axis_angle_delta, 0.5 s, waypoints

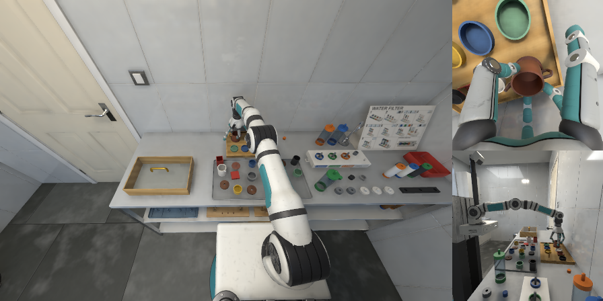R 797 106 67, 0 0 -100, 97 24 0, 54, tips 0 -34 146, 92 -30 144, 21 28 146, -21 29 146, -92 -30 144. Base. Camera 21 187 820, 64 -1 -77, -1 -100 0

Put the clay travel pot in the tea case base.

position: 0.0 0.0 -0.7; rotation: 0.19 -0.98 0.05 0.1; gripper: 4.0; thumb: 0.0 1.5 -0.6; index: 0.0 0.0 0.0; middle: -0.9 -1.1 -0.5; ring: 0.9 -1.2 -0.5; little: 0.0 0.0 0.0
base: 0.0 0.0 0.0
